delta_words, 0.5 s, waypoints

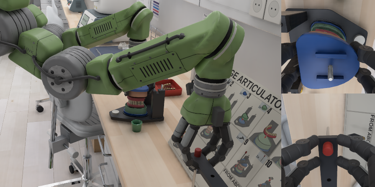R 137 386 550, 0 100 0, 96 0 28, 21, tips 18 -19 145, 18 19 145, -18 19 145, -18 -19 145. L 0 442 1024, 0 100 0, -97 0 -26, 60, tips 19 37 146, 18 -39 146, -18 -38 146, -18 37 146. Base. Camera 1396, 2 41 91, 100 -4 0

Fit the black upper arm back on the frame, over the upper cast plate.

R up 1 tipaway 0 close 14t500522490i501467483m501465480r501535480 L down 12 tipaway 0 close 15t500488498i500519497m500519497r500483497 B500500500
